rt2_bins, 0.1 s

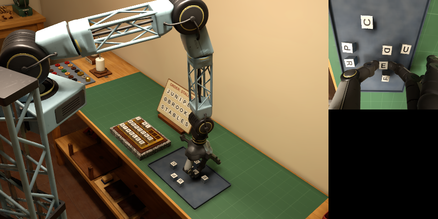R 486 -437 39, 4 -2 -100, 92 -39 4, 20, tips 0 -23 176, 30 117 164, 0 21 178, -30 117 164. Camera -579 -743 1094, 76 34 -56, 44 -90 5

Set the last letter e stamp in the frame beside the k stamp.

0 129 130 136 128 128 125 245 128 128 128 128 128 128 128 128 128 128 128 128
